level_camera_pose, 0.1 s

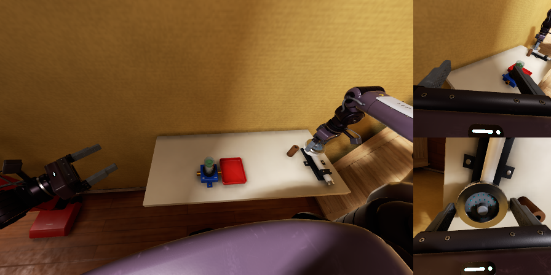R 545 569 407, -1 100 -1, -93 -1 -38, 98. L -321 379 226, 65 17 74, 76 -8 -65, 110. Base. Camera 640, 0 78 63, 100 0 0
R636642352499600499407499462098 L420595307565517574576492435110 B500500500

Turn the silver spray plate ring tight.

R636642352500600500434500425098
